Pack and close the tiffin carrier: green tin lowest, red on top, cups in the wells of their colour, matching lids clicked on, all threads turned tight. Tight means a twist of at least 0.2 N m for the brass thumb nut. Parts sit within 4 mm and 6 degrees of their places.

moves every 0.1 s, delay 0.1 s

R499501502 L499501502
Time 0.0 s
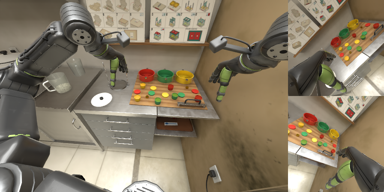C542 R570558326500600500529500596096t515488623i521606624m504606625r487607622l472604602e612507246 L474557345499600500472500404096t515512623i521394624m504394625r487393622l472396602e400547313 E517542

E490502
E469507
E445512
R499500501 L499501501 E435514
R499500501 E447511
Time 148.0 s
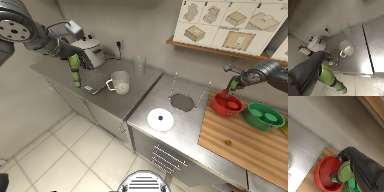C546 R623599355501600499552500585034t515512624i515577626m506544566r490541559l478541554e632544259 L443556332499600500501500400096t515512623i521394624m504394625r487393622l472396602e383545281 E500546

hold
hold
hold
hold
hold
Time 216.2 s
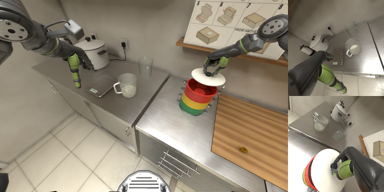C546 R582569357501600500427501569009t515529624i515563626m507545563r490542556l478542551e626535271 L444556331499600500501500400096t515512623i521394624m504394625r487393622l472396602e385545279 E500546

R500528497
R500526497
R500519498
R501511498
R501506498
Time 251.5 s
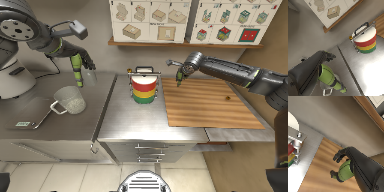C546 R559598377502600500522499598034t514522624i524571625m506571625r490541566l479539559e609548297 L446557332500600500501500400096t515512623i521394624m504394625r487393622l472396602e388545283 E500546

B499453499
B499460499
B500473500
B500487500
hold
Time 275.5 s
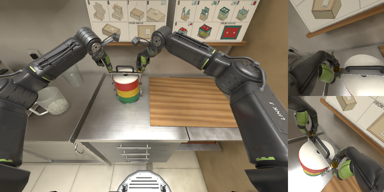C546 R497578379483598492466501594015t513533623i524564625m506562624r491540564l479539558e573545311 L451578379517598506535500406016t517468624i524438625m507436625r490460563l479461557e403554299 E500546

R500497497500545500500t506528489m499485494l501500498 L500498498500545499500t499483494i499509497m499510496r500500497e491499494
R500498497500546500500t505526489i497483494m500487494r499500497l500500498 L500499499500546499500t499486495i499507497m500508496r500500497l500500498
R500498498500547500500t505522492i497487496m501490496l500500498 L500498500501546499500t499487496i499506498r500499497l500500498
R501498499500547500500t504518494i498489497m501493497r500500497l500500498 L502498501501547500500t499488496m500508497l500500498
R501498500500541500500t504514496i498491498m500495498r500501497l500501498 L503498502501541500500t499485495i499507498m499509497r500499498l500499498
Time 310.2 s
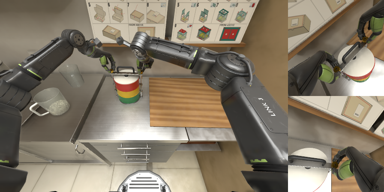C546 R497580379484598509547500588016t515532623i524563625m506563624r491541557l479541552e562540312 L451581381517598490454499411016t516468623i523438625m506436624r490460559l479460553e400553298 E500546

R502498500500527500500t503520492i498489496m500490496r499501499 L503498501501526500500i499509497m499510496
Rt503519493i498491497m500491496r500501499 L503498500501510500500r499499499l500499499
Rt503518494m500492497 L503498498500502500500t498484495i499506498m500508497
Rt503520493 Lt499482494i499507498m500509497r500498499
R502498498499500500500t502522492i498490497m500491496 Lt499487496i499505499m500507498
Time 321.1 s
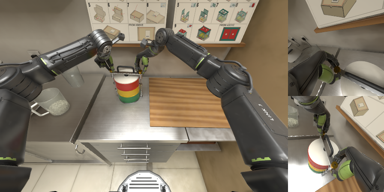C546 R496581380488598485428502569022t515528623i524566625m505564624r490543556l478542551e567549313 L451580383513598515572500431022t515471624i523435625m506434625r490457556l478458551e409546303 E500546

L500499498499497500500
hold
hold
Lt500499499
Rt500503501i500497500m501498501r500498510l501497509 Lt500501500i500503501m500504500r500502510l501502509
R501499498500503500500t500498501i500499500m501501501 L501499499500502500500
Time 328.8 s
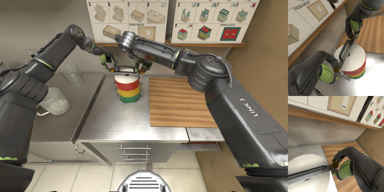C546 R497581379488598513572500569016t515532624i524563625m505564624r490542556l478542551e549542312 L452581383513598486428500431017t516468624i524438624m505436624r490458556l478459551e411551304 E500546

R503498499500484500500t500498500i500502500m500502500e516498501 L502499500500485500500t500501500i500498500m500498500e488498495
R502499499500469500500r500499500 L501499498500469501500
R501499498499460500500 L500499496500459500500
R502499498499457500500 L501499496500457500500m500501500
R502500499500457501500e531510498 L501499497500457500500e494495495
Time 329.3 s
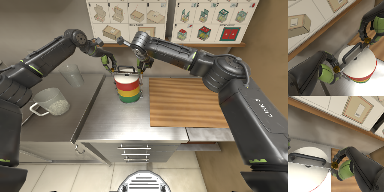C546 R497581380483598505531501595022t515529624i524565625m505566624r490541557l478541552e562542313 L452581383518598493469499405021t516470624i524436624m505433624r490458556l478459551e402550299 E500546

R502500499500457501500m500499500 L501499498500457500500e505503504
R501499499500457501500e514509499 L502498498500457500500m500504499
R500499500500457501500 L502498498500457500500
R500499500500457501500 L501498498500457500500i499501500
R499499501500458501500e478506504 L500498499500458500500m500504499
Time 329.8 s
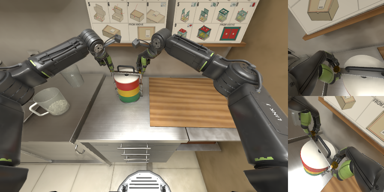C546 R497580380484598490453502588021t515529624i524565625m505565624r490541557l478541552e572547312 L452580384517598509548500412020t516470624i524435624m505434625r490458556l478459551e404548300 E500546

R499500500500468501500 L500499499500468500500
R500499499501485500500 L501498499500485500500
R500500498501496500500 Lt501499499m501502499
Rt500502499 Lt501498499
R501499498500500500500 L501499499500500501500
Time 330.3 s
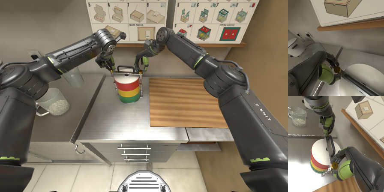C546 R497581380488598485424501565022t515528624i524565625m505565624r490541557l478541552e565549313 L452581384513598515577500436021t515472624i523435624m506436624r490458556l478459551e413546305 E500546

Lt501497499m500501499
Li501501499
R501499499500501500500t501505499i499498500m501499500r500499509l501498508 L501498499500501500500t500502501i501501501m501498501r500502510l501502509
R501499498500503500500t502518495i498492498m501493498r500499507l501498505 L501498500500503500500t500495500i500500501m500501501l501502508
R501498497500513500500t502519494i498492497m500492497r500501501l501500501 L501499499500513500500t502478493i498508498m500509497r500501505l500501504
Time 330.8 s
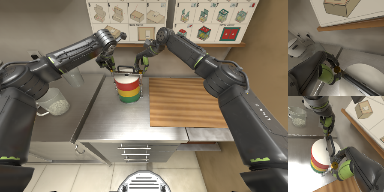C546 R497581380488598484424501565020t515529623i524564625m506565624r490540562l479540556e565549313 L452581384512598515576500435022t515472624i524436625m506435624r490459562l479460556e413546305 E500546

R502498496500528500500t502519494i499492497m500492497r500500497 L501500497500528500500t504464484i497516494m499517493r500500497l500500498
R501498495501538500500t504523491i498489496m499489495r500500497 L501499496500537500500t505462481i498517493m499519491r500500497
R501498496500542500500t505525490i498487496m500487494r500500497l500500498 L500499498500541499500t504463481i498519492m500521490r500500497l501499498e477506487
R501498497500543500500t506528488i498485495m500484493l500500498e492500502 L500499500500543499500t502465483i498519493m500520491r500500497l501499498
R500498499501534500500t507532485i497483494m500482492r500501497l500500498 L501499501500534500500t500467484i497517494m499519492l501499498e491501493
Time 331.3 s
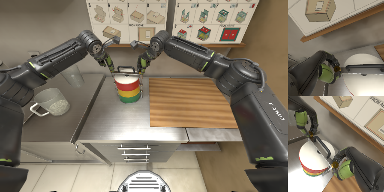C546 R497582379483598494475501597016t513533623i524563624m506565624r490541559l479540554e574546311 L452582384518598504526499404015t518467623i525438624m507436624r490460561l479460556e403550299 E500546

R501498500500517501500t507533484m499482492l500501498 L501498500501517500500t499469486i496513495m499516493r500500497l500500498
R501498500t509534484i497483494m498481492 Lt498474489i497510496m502512495l500500498
R501498500500501500500t509531486i497483494m498482492r499501499l500501499 Lt497480492i498507497m502510496r499499498l500500498
Rt508529488i497486495m499484493 Lt496482494i499507498m501509497l500499498
Rt507525490i497488496m501488495r499501499 L501499499t495486496i499504499m501507498r500499499
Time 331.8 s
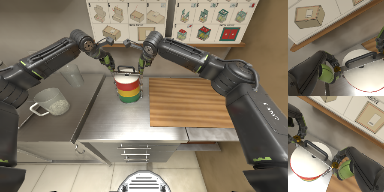C546 R497581380482598499498500600015t513532623i524562625m504563624r490542556l478542551e570546312 L452581384519598501503500400016t518468623i524438624m505436624r490459557l479460552e400549298 E500546

R502498500500499500500t504513496i499494498m501494498 L501499499500498500500t498493498i499502500m500504499
R502499500500496500500t500501500i501499500m500499500r501500500 L502499499499496500500t501499500i500500499m500501500r500501501l500501501
R502499500499485500500t499498500i501502500m499502500 L502500499499486500500t501501500i500498500m500498500r500501501
R502499500499470500500t499497500i500504500m499504500 L502500498500470500500t501503500i500496500m500497500
R501499500500468501500m500504500 L501499498500468500500t500502499
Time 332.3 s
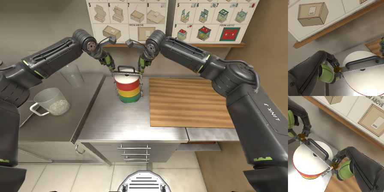C546 R497581380483598495481502598020t513529624i525564625m504564624r491542556l478542551e571547312 L452581384519598503520499402021t518471624i524436624m506434625r490460558l478460552e401548298 E500546

R501499500501482501500 L501498499501482500500
Rt500500499m500499500 Lt499503500r500500502l501500502
Rt500500499 Lt498502500i500499500r500500504l501502503
Lt498502501i500498501m501500500r500501504l500501505
Lt498501501r500500502
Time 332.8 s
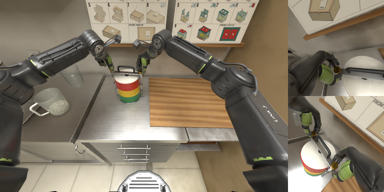C546 R497581380483598491458501591025t513526623i524566625m504566624r491542556l478542551e572550312 L452581384518598509542500409026t517474624i524433625m506432625r490460561l479461555e404547300 E500546

Rt502502501i499496500m502497501r499498510l501497508 Lt499497500i500503500m501504500r500500505l500500504
R502499498500502500500 L502499499499502501500t499495500i500505500
R501499498500504500500t502498501i500499500m501500500 L501499500499504500500t499495500i500505500m500504500
R501499498500505500500t502508498i500497499m500497498r500501501l500500501 L501498500500505500500t500499500i500503500m499500500
R500499497500507500500t503524492i498489496m500489495r500501498l500501498 L501499499501507500500t501486496i499505498m499506498r500499499l500499499
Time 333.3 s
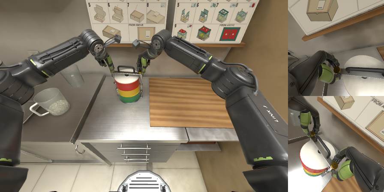C546 R497581380483598492461501592022t514527624i524564625m506564625r490540566l479539559e572550312 L452581385518598507540499408021t515472625i524436625m507435625r491460566l479461560e404547300 E500546

R501499497500522500500t505537483i497482493m499482491r500500497e494499502 L501499498500521500500t503470488i498512495m499513494r500500497l501500497
R501498496500538500500t505536483i497482493m499481491r500500497l501500497 L500499498500538500500t503469487i498513495m500514494l501500497
R501498497500544500500t506537482i497480492m499478490r500500497l501501498 L500499499500544500500t502472489i498511496r500500497l501499497
R502498498500544500500t506534484i497482493m499479490r500500497l501501498 L500498500501543500500t501469486i498513495m500517493r500500497l501500497
R502498499500531500500t507531486i498484494m497481492r500500497l500500498 L501498501501531500500t499469485m499517492l500500498
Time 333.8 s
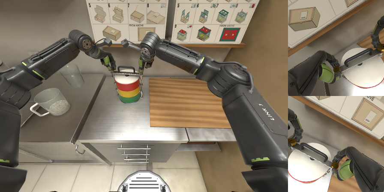C546 R497582379482598502518501598016t512532623i523560624m509564625r490541561l479540556e568548312 L452582384518598496483499401015t519468624i524439624m506436625r491460562l479460556e401550298 E500546

R503498499500513500500t509527490i498488496m498484493l500500498 L501498500t498471487m499516493r499500497l500500498
R504498499500503500500t509522493i499491497m502488495r500501497l500500498 L501498499500503500500t496474489i497511496m500514494l500500498
Rt507517494i498493497m501490496l500501498 Lt495477490i498509496r500499497l500499498
Rt505513496i498494498m500493497r500501498l500501498 Lt495479491i498508497m501512495l500499498
Rt504509498i498496499m500495498 Lt496481493i499507498m500510496
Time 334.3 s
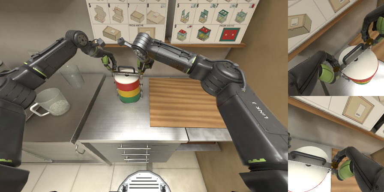C546 R497581379483598506537501593016t514531623i524561625m506563625r490541557l479541552e562547313 L452582385518598493464500407014t520467623i524440624m505437624r490460558l479460553e403552299 E500546

R502498499500498500500t502505499i500498499m500497499 L500498499500499500500t497491497i499503499m500505498l500501500
R501499499500495500500t500501500i501500500m500501500r500500501l500499501e503498499 L500498499500498500500t500501500i499500500m499500500r500501501l500501501
R501499499500480500500t500499500i500502500m500503500e514501499 L500498499500491500500t500502500i500498500m500498500e499495498
R501499498500463500500t500497500i500504500m500505500 L500498498500481500500t500503500i500496500m500496500
R501499499500455501500t499497500i500504500m500504500 L500498498500477500500
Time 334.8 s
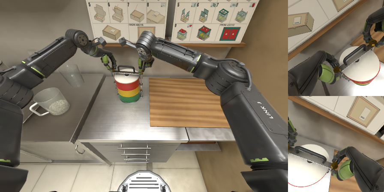C546 R497581379483598502516501599021t514528624i525564625m505565625r490541558l478540552e565546313 L452581385519598495474500403019t520470624i524437625m505435625r491460558l478460553e402551299 E500546

R501500500500455501500m500502500 L501499499500478500500m500499500
R500499501500464501500r500500501l501500501 L501499499500482500500t500502500r499500501
R499498500500481501500t501499500i499501500r500500502l500500503 Lt498503500i500498500m501500500r500500502l500500503
Ri499502500m501501500 L501499498500498500500t497502501i500497501
R500499498r500498504l500499502 Lt497502501m501499501r500500505l501501503
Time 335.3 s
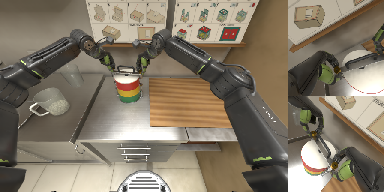C546 R497581380484598491458502591027t514525624i524567625m506568625r490541559l478540554e571551312 L452581385519598501504500400025t519474624i524434624m506433625r490460560l478461554e400548298 E500546

Rl500500502 Lt497501501i500498501r500499504l501501503
Rr500498503 Lr500499503
R502499499r500500502l501500502 Lt499500500r500500502l500500502
Rr500500502
R502499499l501499503 Lr499500501
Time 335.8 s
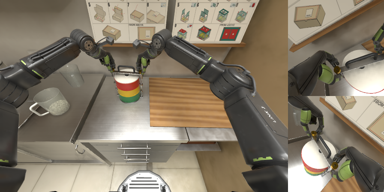C546 R497581380484598491458501591029t515525624i524569625m506569625r490539564l479540557e572551312 L452581385519598501504500400028t515475625i524432626m506432625r491460565l479462558e401548298 E500546

Rr500501501l500500502 Ll500499501
Rr500501501l500500501
hold
Rt500503500i500496500m500496500 Lt500495500i500505500m500505500
R501499498500502500500 L501498499t500494500
R501499498500504500500t500503500i500496500m500496500 L502498500i500505500m500505500
R501499498500505500500t500503500i500497500m500497500 Lt500491497i500504498m500504498
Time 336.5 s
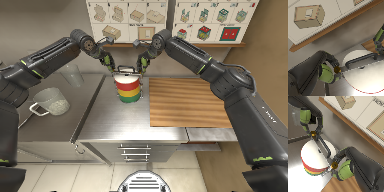C546 R497581380483598491460502592023t515527624i524565625m506565625r490540566l479539559e572551312 L452581385519598501504500400021t515472625i524436626m506435626r490460566l478461560e401548298 E500546

R501499498500507500500 Lt502477492i499510496m499510495r500500497l501500498
R501499498500517500500t500501500i500499500m499500500e498494500 L501499499t504469487i498513495m499513493
R501499497500529500500t502513497i499493498m499493498r500500499l500500499 Lm499514494r500500497l501500497
R501498497501535500500t504528490i498486495m499487494r500500497l500500497 Lt503470487r500500497
R501498498501534500500t505534485i497481493m500483492 Ll501500498
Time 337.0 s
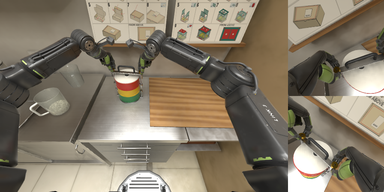C546 R497581379482598496486502599019t514530624i524564625m506563625r490540565l479539559e571549312 L452581385519598500503500400015t515469624i523440624m505437625r490460563l479461557e401548298 E500546

R501498499500523500500t507529487i497484494m500485493r500500497l501500497 Lt503473489i498510496m500513494r500500497l500500498
R501498500500509500500t509527490i497485495r500500497 Lt502476491i498509497m500512495l500500498
Rt511522492i497488496m499487495l501501498 Lt502478492i499508497m500511495r500499497l500500498
Rt512519494i497491497m499490496r500500497l500501498 Lt502480493i499507498m501510496l500499498
Rt509513496i498494498m499493497 Lt501484495i499505498m501508497
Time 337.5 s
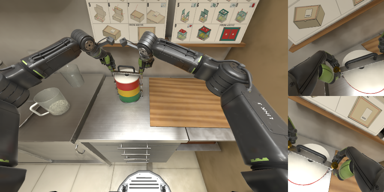C546 R497581380482598503520501598016t509531623i525561625m507563625r491540560l479540555e566547313 L452581385519598501503500400016t515469624i523440624m505437625r490460558l478460553e401549298 E500546

R502499499500498500500t503505499i500497499m500497499r499500500l500499500 Lt500494498i499502499m500503499r500500501l501500500
R502499500500493500500t499500500i501500500m500501500r500500502l500499501e503498500 L500498500t500501500i500499500m499499500r500501501l500501501
R501499499500481500500t499498500i500503500m500503500 Lt500502500i500497500m499497500r500501501
R501499499500470500500t499497500i500505500m500505500 Lt500503500i500495500m499495500
R501500499500464501500t503495500i499506500m500505500r500500502l500500502 Lm500497500
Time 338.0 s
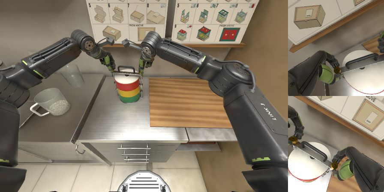C546 R497581380482598499499501600021t509529624i525564625m507565625r491540561l479540555e569547312 L452581385519598501504500400022t516473624i523437624m505434625r490460559l478461554e401549298 E500546

R501498500500464501500t504497501m500503500r500500503 Li500499500m500499500
R501498500500476501500t504498501r499501503
Rt503500500r500500502l500500502
Rt502500500r500500502
R501499498501500500500r500500502l500500502
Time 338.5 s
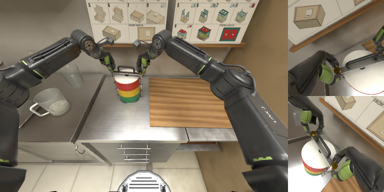C546 R497581380483598491458502591029t514525624i524569625m507569625r490540564l478539557e572552312 L452581385519598501504500400025t516474624i523435624m505432625r490460559l478461554e401549298 E500546

Rt501500500 Lt500501500r500500501l501500501
Li500498501m500499500r500499503l501501502
R501499499 Li500497501m501499500r500499503l501501503
R501499499500501500500t500505500i500495500m500495500 Lt500495500i500502501m501504500r500500506l500500505
R501499498500503500500
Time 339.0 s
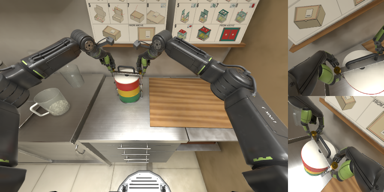C546 R497581380483598491458501591029t515525624i524568625m507569625r490540566l478540559e572552312 L452581385519598501504500400027t515475624i523433625m506432625r490460562l479462556e401549298 E500546

R501499498500505500500i500495500m500495500 Li500505500m500505500r500500503
R501499498500505500500t501500500i500499500m499500500 Lt500496499i500501499m500501499
R501499498500511500500t502514496i499493498m499493497r500500499 Lt501485495i499506497m500505497r500499498l501500498
R502499497500524500500t503530488i497486494m499486493r500500497l501500498e496491501 Lt502474490i499511496m499511495r500500497
R501498497500533500500t505538482i497480492m499482491 Lt504464484i498516495m499516493r500500497l501500497
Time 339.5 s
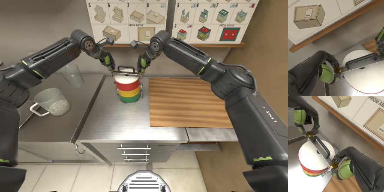C546 R497582379482598494474501596018t515531624i524564625m506563624r490540565l478540559e572551312 L452581385519598501504500400017t516470624i523439624m506437624r490460565l479461558e401549298 E500546

R501498498500536500500t506535483m499484492r500500497l501501497 L501498499t504462481i498517494m499518492r500500497
R502498499500529500500t508534484m500483492r500500497 Li497517493r500500497l501500497
R502498500500515500500t511531486i495483494m500483493r500500497l500500498 Lt504464483r500500497
R503498500500505500500t513527489i495486495m500486494r500500497l500500498 Lt503468486i497515494m500516493r500500497l500500498
Rt513523491i496489496m499488495r500500497l500500498 Lt502472489i498513496m500513495r500500497l500500498
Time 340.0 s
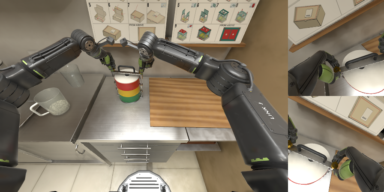C546 R497581379482598503520501598014t508533623i525561625m506563625r490540561l479540555e567547313 L452581385519598501503500400015t516468624i523439624m506437624r490460560l480461554e401549298 E500546

Rt513518494i498491497m499491496l500501498 Lt501476491i499510496m500511496l500499498
R502499499500499500500t507510497i499495498m499495498r500500499l500500499 L501499500500499500500t501486496i499506498m499506498r500500499l500500499
R501499500500498500500t500502500i500499500m500499500r500500501l500500501 L501499500500496500500t500498500i500501500m500501500r500500501l500500501
R501499500500493500500t498499500i500501500m501502500 L501499499500487501500t500501500i500498500m500498500
R500499500500483500500t499498500i500504500m500505500 L501499499499470500500t500503500i500496500m500496500
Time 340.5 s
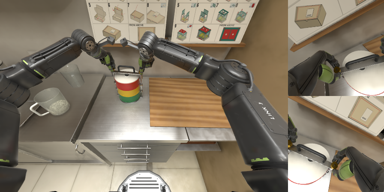C546 R497581380482598502517501599018t509530623i524562625m506563625r490540559l478541554e567547313 L452581386519598502509500400018t515471624i523439625m506436625r491460559l479461553e401548299 E500546

R501499499500481500500t501495500i500506500m500507500r500500502l500500501 L501499499500467500500t501503499i500495499m500496499
Rt505495500m500504500l501498503 L502498499501482501500i500497500m500498500
R501499498500497500500t506496500i499503500r500500502l501499504 L502498498500495500500i500499500
Rt504499500r500500502l500499504 Lm500501500
Rt502500501r500500502l500500502 L500499498500500500500t500501500r500500502l500500502
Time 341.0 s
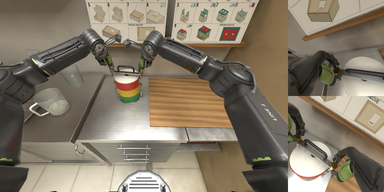C546 R497581379482598498497501600030t513524623i524568625m507569625r490540562l479539557e570548312 L452581386518598508542500409026t516474624i523434625m506432625r491460559l479461554e405546301 E500546

Rt501501501r500500502l500500502 Li500499500m500499500r500500503l500501504
Rr500500502 Lt499501501i500498501r500500504
Rr500500502 Lm500499501r499499503l500500503
Lr499500503
Li500499500
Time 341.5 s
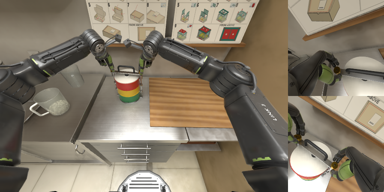C546 R497581379482598498497501600029t515525624i523569625m507569625r491540565l479539560e570548312 L452581386517598508542500409028t515475624i523432625m506432625r490460564l478461558e405546301 E500546

Lr500500502l501500501
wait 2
Rt500505500i500496500m500496500 L501498498500502500500t500494500i500505500m500505500
L501498498500504500500
Rt500505500i500496500m500496500 L501499499500505500500t500495500i500505500m500505500
Rt500500499i500496500m500496500 L501499499500509500500t500493498i500502499m500503498
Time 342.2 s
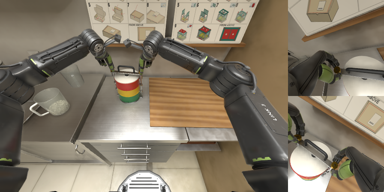C546 R497581379482598498497501600022t514528625i523565625m507566625r491540565l479539560e570548312 L452581386518598507539500408022t515472625i523436625m506435626r490460566l479461559e405547300 E500546

Rt501507498i500498499m500498499l500500499 L501500498500524500500t502480493i499508497m500510495r500500497l500499498e491502494
Rt502519494i499493497m499494497r500501498l500500497e499498500 L501500498500538500500t503469487i498514495m499515493l500500497
Rt503528490i498490496m499491495r500500497l501500497 L501498499500543500500t503468486i498514495m499518492r500500497l501500497
Rt504531487i498486496m499488495 L501498501500542500500t501466483i498516493m499519491r500500497l501500498
Rt506534484i498484494m500486494r500500497l501501498 L502498501501530500500t498468484m500517492r500500497l501499498
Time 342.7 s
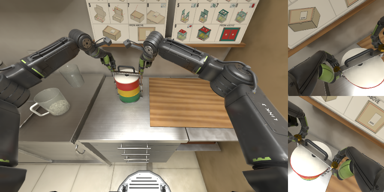C546 R497581379482598498497501600017t513531624i523563624m506563624r491540563l479539557e570548312 L452582385518598495482499402014t521467623i523438624m505438624r490460563l479461556e401549298 E500546

Rt507537482i498482493m500484493l500500498 Lt493475489i499512496m501511495r500500497l500500498
Ri497482493r499500497l500500498 L502497499501503499500t490479491i499509497m501507497r500500497l500500498
Rt506535483i497483493m498486493r499500497l500500498 Ll500500498
Rt506531486i497485494m498488494l500501498 L501498499500500500500t491479491i498506498r500499497l500499498
Rt505525490i498488496m499490496r500500498 Lt495483493i499505498m500508497r500499498
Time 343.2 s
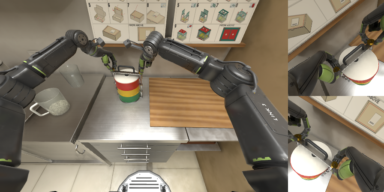C546 R497581379482598498497501600015t513532623i524563625m506562624r490540559l479540554e570548312 L452581386518598493464500407013t520467623i524441624m505437624r490460559l479460553e403551300 E500546

Rt502512497i499494499m501496499r500500499 L500498499500498500500t497492498i500502500m500504499r499500500
R501498500t500499500i500501500m501500500r500500501l500499501 L500498499500495500500t501500500i501500500m501500500r500501502l500501501
Rt500498500i500502500m501502500 L499498498499484501500t501502500i500498500m500498500
Rt500497500i500504500m500504500 L500499496499469500500t500504500i500496500m500496500
Rt500498499i500504500m500504500 L500499496500460500500e500499500
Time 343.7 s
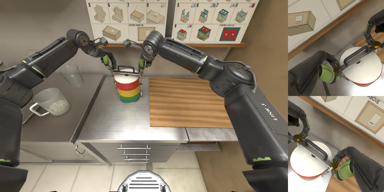C546 R497581380482598498497501600021t513528624i524565625m507564624r490540559l478539554e570548312 L452581385519598496482499402018t521470624i524438624m505435624r490460559l478460553e402550299 E500546

Ri500501500m500501500 L501499497500455500500i500498500e510499506
Ri500499500 L502498499500459500500
L502498500500477500500
Rt501498501i500501500m500501501r500500502l501500502 L501498500500493500500m500502500
Rm500502501r500501503l500500503 Lt498502500m500501500r500500502l501500502
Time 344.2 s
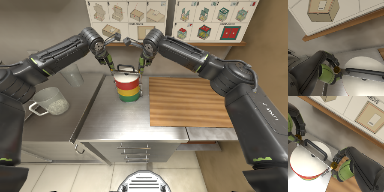C546 R497580380482598498497501600025t513527623i524566625m507566624r490540560l478539554e569547312 L452579386518598508542500409023t520472624i524435624m505432624r490460559l478461553e405547301 E500546

Rt501499501r500500504l500500503 L500499498t497502500i499498500m501500500l500500503
Rm499502500r500501503l500500503 Lt496502501i499497501m501498501r500500502l500500503
Rt501500500r500500502 Lr500500502l500500503
Ri500501500r500500502 Lt498501501r500500502
Rl501500501 Lt499500500i500499500r500500502
Lr500500502l500500502
Rr500500501 Lr500500502
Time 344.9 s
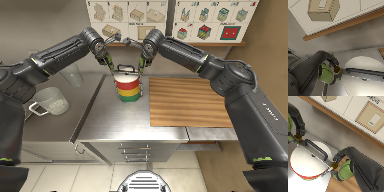C546 R497580380482598498497501600029t515525624i524568625m506569625r490540565l478539559e570547312 L452580386518598508542500409028t516475625i523432625m506432625r490460563l478461558e405547301 E500546

Lt499500500
Rt500503500i500498500m500497500 Lt499496500i500502500m500504500r500499502
Rt500504500i500496500m500496500 L501498499500502500500t499494500i500504500m500505500l501500500
Rt500504500m500496500 L501498499500504500500t500494500m500505500
Rt500504500i500496500m500496500 L501499499500505500500t500499500i500504501m500500499
Rt500499500i500496500 L501499499500506500500t500494499i500501500m500503499
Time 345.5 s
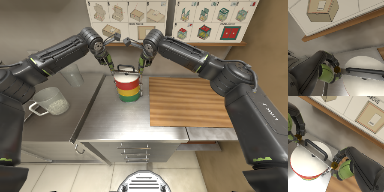C546 R497580380482598498497501600022t515528624i524565625m506564625r490540566l479539559e570547312 L452579386518598507539500408021t515471625i523435625m506435626r490460566l479461559e405547301 E500546

Rt501508498i499498499m500498499r500500499 L501499499500520500500t502479493i499508497m500510496r500500498l500500498
Rt502522492i498492497m500492496r500500497l500500498 L501499498500537500500t503467486i498514494m499516493r500500497
Rt503530489i498488496m500489495 L501499499500544500500t502470487i498512495l500500497
Rt504531487i498487495m500488494r500500497l501500497 L502498500501544500500t499473489i498511496m500515494r500500497
Rt506534485i498484494m499486493r500500497 L503498500501532500500t496474489i498512496r500500497l501499498
